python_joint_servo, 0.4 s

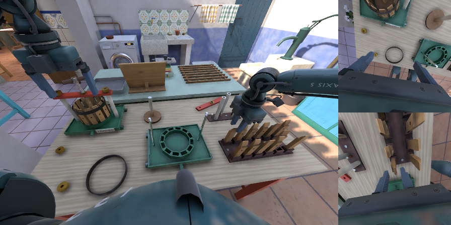R joints 117 46 -125 105 -76 72 -55, 454 -235 143, -1 -1 -100, -96 -26 1, 31. L joints 146 67 -124 110 -64 103 -125, 369 337 319, -2 1 -100, 26 -96 -1, 110. Torso joints 336. Base. Head 7 43. Camera 112 10 509, 73 9 -68, 12 -99 0
right.servo_j([2.035, 0.802, -2.182, 1.824, -1.320, 1.258, -0.953])
right.gripper.move(0.031)
left.servo_j([2.555, 1.165, -2.157, 1.920, -1.122, 1.791, -2.185])
left.gripper.move(0.110)
torso.move(0.336)
base.move(0.000, 0.000, 0.000)
head.move(0.123, 0.750)

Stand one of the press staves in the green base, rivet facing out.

right.servo_j([1.958, 0.813, -2.157, 1.825, -1.382, 1.236, -0.935])
left.servo_j([2.557, 1.164, -2.156, 1.918, -1.120, 1.794, -2.185])
torso.move(0.335)
